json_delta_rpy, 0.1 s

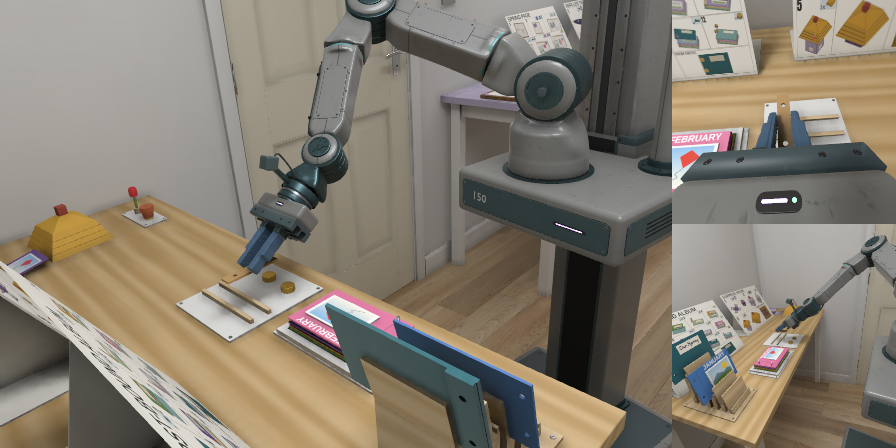R 635 -133 88, 81 14 -57, 17 -99 1, 19. Base. Camera 939 646 515, -47 -78 -41, -83 55 -9

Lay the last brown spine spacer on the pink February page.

{"arm": {"position": {"x": -7.1, "y": 21.0, "z": 0.5}, "grip": 0.00}}
